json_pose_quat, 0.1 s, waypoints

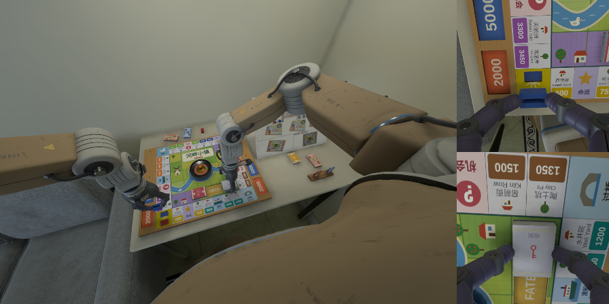R 354 -196 38, 0 1 -100, -98 22 0, 39, tips 0 -28 146, 0 28 146. L 374 89 106, 0 0 -100, -22 -97 0, 24, tips 0 21 145, 0 -20 146. Base. Camera 87 -38 637, 55 -31 -78, -49 -87 0
{"right": {"position": [0.354, -0.196, 0.038], "rotation": [0.001, -0.624, 0.781, 0.003], "gripper": 0.039, "thumb": [0.000, -0.028, 0.146], "index": [0.000, 0.028, 0.146]}, "left": {"position": [0.374, 0.089, 0.106], "rotation": [0.002, 0.994, -0.112, 0.000], "gripper": 0.024, "thumb": [0.000, 0.021, 0.145], "index": [0.000, -0.020, 0.146]}, "base": [0.000, 0.000, 0.000]}

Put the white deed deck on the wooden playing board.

{"right": {"position": [0.354, -0.196, 0.033], "rotation": [0.002, -0.621, 0.784, 0.002], "gripper": 0.024, "thumb": [0.000, -0.016, 0.143], "index": [0.000, 0.012, 0.141]}, "left": {"rotation": [0.003, 0.994, -0.105, 0.000], "gripper": 0.011, "thumb": [0.000, 0.011, 0.142], "index": [0.000, -0.004, 0.140]}}
